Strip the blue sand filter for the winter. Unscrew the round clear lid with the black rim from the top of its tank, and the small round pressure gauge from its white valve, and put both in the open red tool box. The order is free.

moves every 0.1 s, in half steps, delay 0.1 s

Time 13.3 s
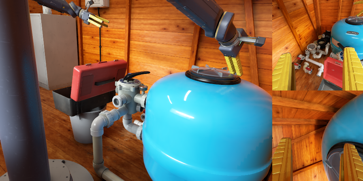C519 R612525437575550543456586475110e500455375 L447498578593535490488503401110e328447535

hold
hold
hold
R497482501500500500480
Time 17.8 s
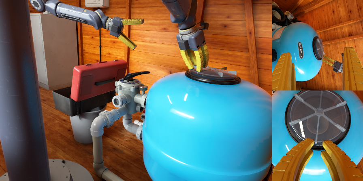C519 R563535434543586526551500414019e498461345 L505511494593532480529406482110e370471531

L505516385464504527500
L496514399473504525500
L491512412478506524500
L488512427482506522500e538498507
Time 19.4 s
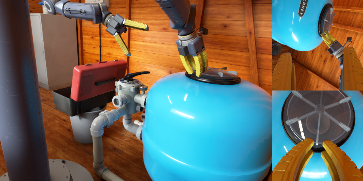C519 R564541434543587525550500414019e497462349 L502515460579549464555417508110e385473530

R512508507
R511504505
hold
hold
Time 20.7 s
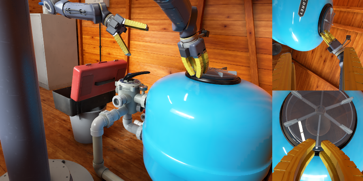C519 R565542436543587525551500414010e497462352 L502515460579549464555417508110e385473530

hold
hold
hold
hold
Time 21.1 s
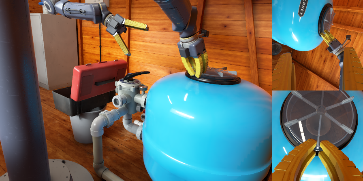C519 R565542436543587525551500414006e497462352 L502515460579549464555417508110e385473530

hold
hold
hold
hold
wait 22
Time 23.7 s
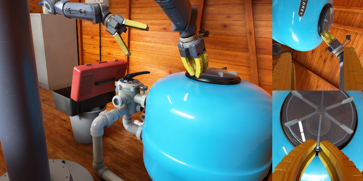C519 R565542436543587525551500414006e497462352 L502515460579549464555417508110e385473530

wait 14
R503498499500502500500 L504502500
R501492498498502503500 L507504500498502499497
R503482499497500505495 L511506497498502496500
R503472502495500509500 L514508497498502496494
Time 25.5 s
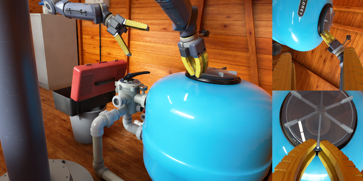C519 R565541435541588524550500414005e498461352 L503516460579548463555417508110e386473529

R503468502494500510500 L518508494498502496500
R502468501494500510500e522476506 L522510495497502493495
R498470499494500510500 L526510492495502492500
R497472498494500510500 L529514492495504492495
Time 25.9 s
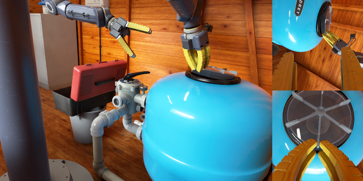C519 R566535436535592520551500414004e502457353 L507518459581544461551415509100e389475527

R491482495494500510500 L530516493496504491500
R486488492495500509500 L533516492496502491494
R480490487498500508500 L534516490496502491500
R476492485 L534516490495504490494
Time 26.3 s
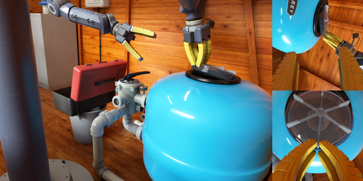C519 R563531434528595516551500414003e503455353 L515521457583537458545412511090e394477523

R473494483 L534516490494504491500
R471492482 L535516493495504492495
R471490482501500498500 L533516492496504491500
R470492484 L533516492496504491495
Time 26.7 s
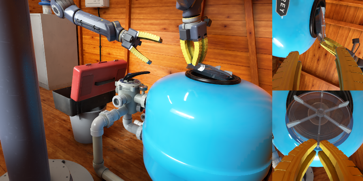C519 R557530431527595516551500414003e502457345 L522525455583529454539409513082e402478519

R472494485502502497500 L531516491495502492500
R473494483 L530514493495502492495
R471494482502500497500 L526510492495502492500
R473494483 L522510495497502493497
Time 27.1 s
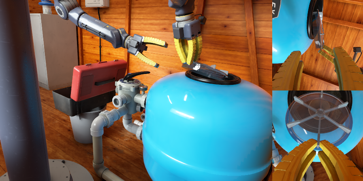C519 R551529427529594517550500413003e499459338 L529528454584522451534407516074e408480514

R475494487501500498500 L518510494499502494500
R481496488501500498500 L517508496498502496500
R485496491 L512506496
R488496493 L508504498499500497500
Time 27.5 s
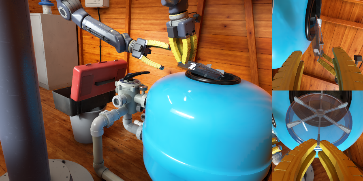C519 R546528424530594518550500414003e497460334 L533530452584518449530406517072e412480511

L503502499
L500502500500500500497
hold
hold
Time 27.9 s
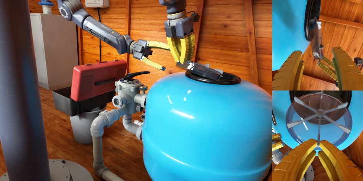C519 R545528424530594518550500414003e497460333 L534531452584517449529406517072e413480510

hold
hold
hold
L515504491500498500495
L530508481501498498490
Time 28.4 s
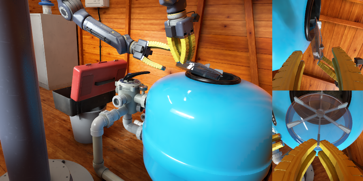C519 R545528424530594518550500414003e497460333 L534531452584517449530406517068e414481509

R500498500501500498500 L540510473
L542512474498498499496
L541514471
L542512474500500500497
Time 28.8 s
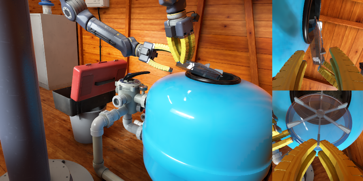C519 R545527424531593518550500414003e497460333 L543533446585515450528406518059e423481500

L534510479
L527508484
L512504491
L504500498
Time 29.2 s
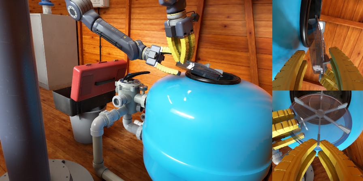C519 R545527424531593518550500414003e497460333 L550535442585515449528406518057e430480494

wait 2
L500500500500500500460
L500500500500500500460
L500500500500500500460
hold
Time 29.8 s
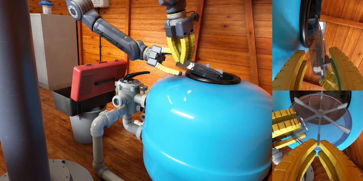C519 R545527424531593518550500414003e497460333 L550535442585516449528406518057e430480494

hold
L500500500500500500460
L500500500500500500465
hold
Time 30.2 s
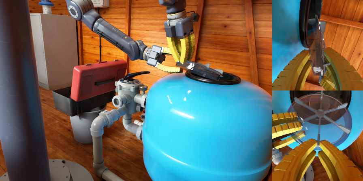C519 R545527424531593518550500414003e497460333 L550535442585516449528406518027e430480494

hold
hold
hold
hold
R500500500500500500514
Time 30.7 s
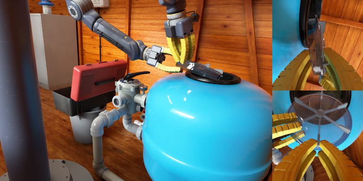C519 R545527424531593518550500414003e497460333 L550535442585516450528406518026e430480494

hold
hold
hold
hold
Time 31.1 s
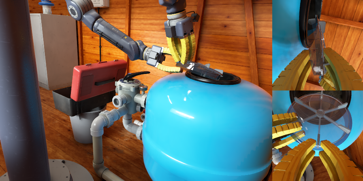C519 R545527424531593518550500414021e497460333 L550535442585516450528406518026e430480494

hold
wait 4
R498502499
hold
hold
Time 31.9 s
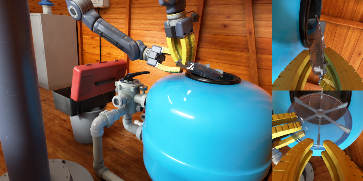C519 R545528423531593518550500414022e496460333 L550535442585516450528406518026e430480494

hold
R497488498
R493476496e509488489
R489464491 L500498500
R486456492 L500494500
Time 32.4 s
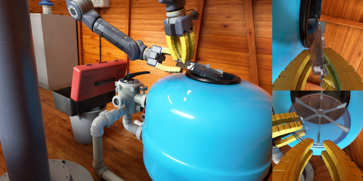C519 R544525423531593518550500414022e497459331 L550535442585516450528406518026e430480494

R486454492 L500486500
R485458493 L500480500
R488464493 L500474500
R491472495 L500472500
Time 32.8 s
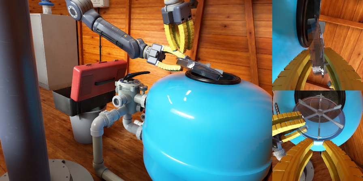C519 R541514421531593518550500414022e499456327 L550532442585517450529406518026e428480497

R495482497 L500474500
R496490500 L500480500
R498494499
L501494498498500496500
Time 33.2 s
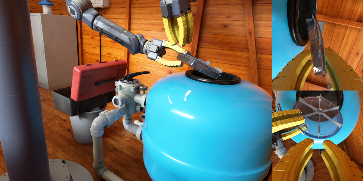C519 R539511420531593518550500414022e500455326 L550528442585517450529406518026e427480499

R500500500
hold
R499498497 L500496500
R495486485 L499484502
